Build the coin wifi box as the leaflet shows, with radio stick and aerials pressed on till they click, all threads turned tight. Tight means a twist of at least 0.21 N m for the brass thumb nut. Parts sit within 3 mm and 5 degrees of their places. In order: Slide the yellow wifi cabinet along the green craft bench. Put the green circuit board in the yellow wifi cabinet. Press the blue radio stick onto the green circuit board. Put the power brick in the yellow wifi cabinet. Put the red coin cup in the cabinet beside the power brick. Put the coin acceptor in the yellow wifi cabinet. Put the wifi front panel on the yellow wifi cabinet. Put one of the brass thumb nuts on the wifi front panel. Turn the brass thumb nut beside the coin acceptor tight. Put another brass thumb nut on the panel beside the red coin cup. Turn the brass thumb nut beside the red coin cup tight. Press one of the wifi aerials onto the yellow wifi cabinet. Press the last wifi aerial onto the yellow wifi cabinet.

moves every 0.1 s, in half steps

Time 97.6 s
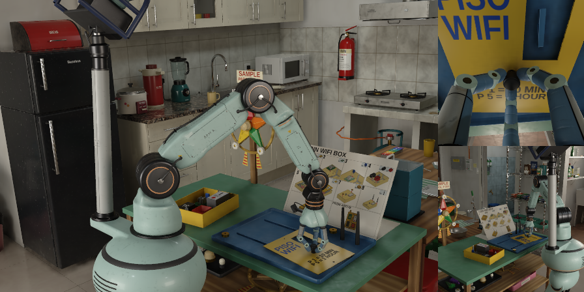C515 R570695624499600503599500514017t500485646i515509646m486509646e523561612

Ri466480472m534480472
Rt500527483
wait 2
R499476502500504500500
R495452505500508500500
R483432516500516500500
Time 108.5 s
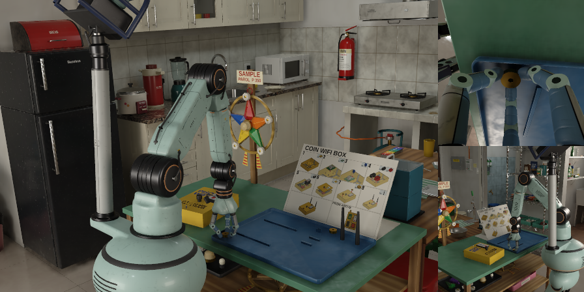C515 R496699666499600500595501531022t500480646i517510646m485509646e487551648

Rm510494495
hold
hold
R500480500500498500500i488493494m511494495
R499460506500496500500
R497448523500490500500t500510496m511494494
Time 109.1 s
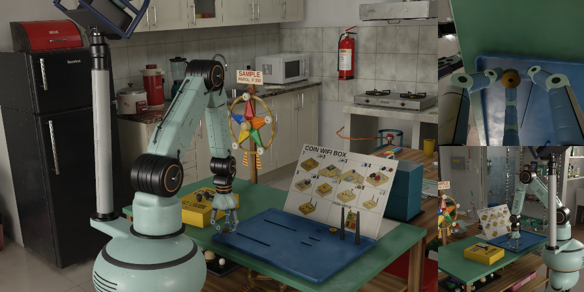C515 R496693667499600500594501533022t500480646i517510646m485509646e486548646

R496444544500484500500
R496450569500478500500i487492493m512493494
R494462586500476500500t500512495i485491492m513492493
R494472594500474500500i483491491m514492492
R495478596502472500500
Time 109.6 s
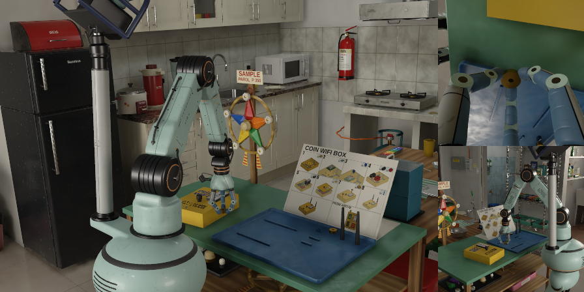C515 R495682688500600500585500553022t500480646i516510646m485509646e478544646

R494484594502470500500
R494488592502470500500
R494488594500470500500
R494488594500470500500
R494490592502470500500
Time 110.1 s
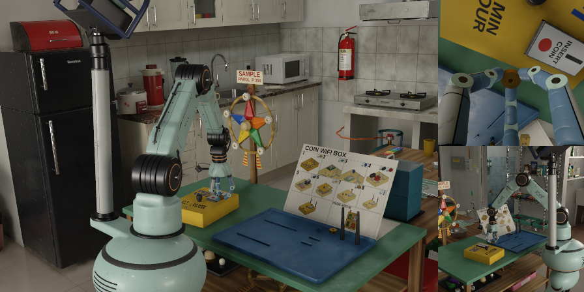C515 R493678713500600500566500575022t500480646i516510646m485509646e475552655

R494488594502472500500
R495488596502472500500
R495488596502472500500
R495490588502476500500
R497492579502480500500
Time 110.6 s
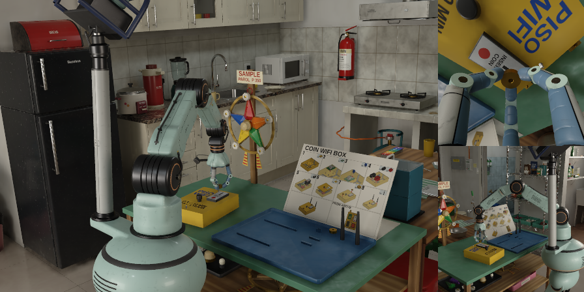C515 R492675738500600500546500589022t500480646i516510646m485509646e473565666

R496492567502484500500
R497494554502488500500
R497494540502492500500
R500496525500494500500
R499498513
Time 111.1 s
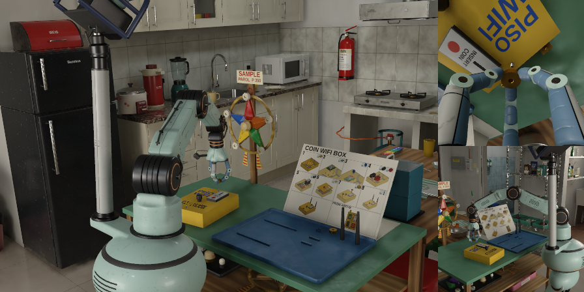C515 R491674750500600500537500593022t500480646i516510646m485509646e472576672

hold
R500500500502500500500
hold
hold
hold
R500502500
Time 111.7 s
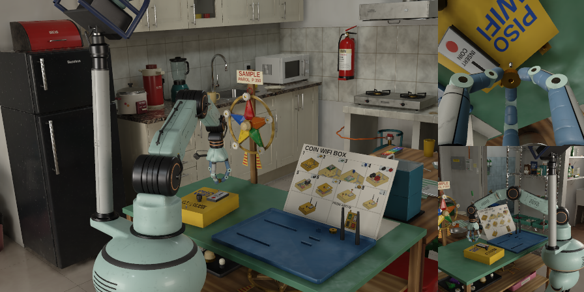C515 R491674750500600501537499593022t500480646i516510646m485509646e472576672

R500506500
R500510500498500500500
R500512500
R500512502498502500500
R500510502t500513494m514493493
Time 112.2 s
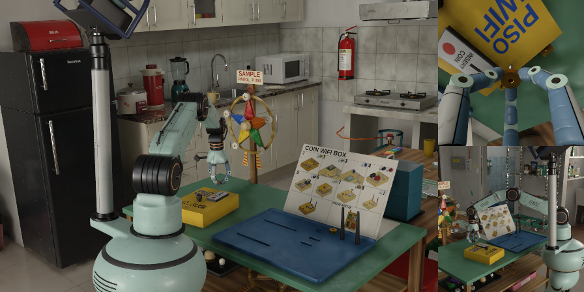C515 R491677750500600500538500592022t500480646i516510646m485509646e472578673

R500512500
R500512500
R500512500
R500510500
R500510500
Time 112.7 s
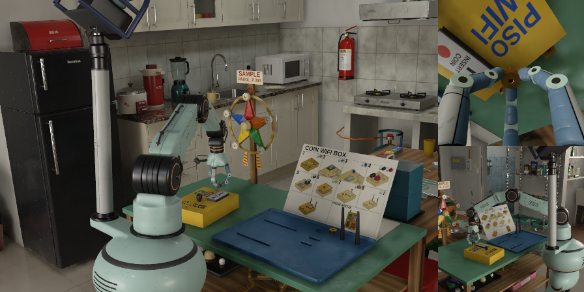C515 R491680750500600500538500592022t500481646i516511646m485509646e473580674

R500508500
R500508500
R500508500
R500510500
R500510500
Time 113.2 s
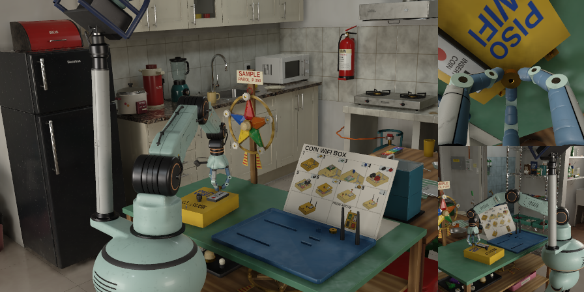C515 R491683750500600500538500592022t500481646i516511646m485509646e473582674

R500510500
R500508500
hold
R500500500
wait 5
Rt500508497i489493495m510495496
Rt500502499i497498499m502499499
Rt500498500i501501500m499501500
Rt500496500i503502500m497502500
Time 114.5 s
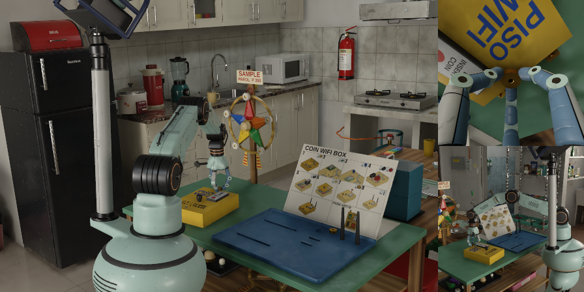C515 R491683750500600500538500592024t500479646i517511647m484510646e473582675

hold
Rm498501500
Ri502501500m497501500
Ri502500500
R500498500t500499500i502500500
R500492500
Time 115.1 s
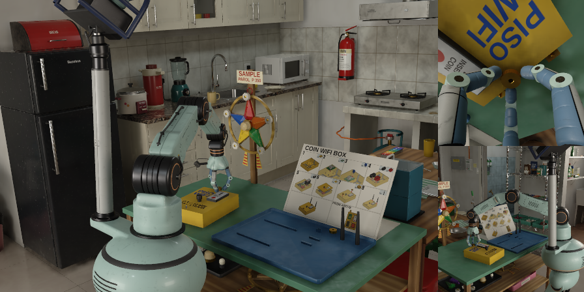C515 R491683750500600500538500592032t500476646i521513647m479512646e473582675

R500490500500486500500m499501500
R500494500500448500500
R500498500500416500500
R500500500500402500500
R500500500500398500500
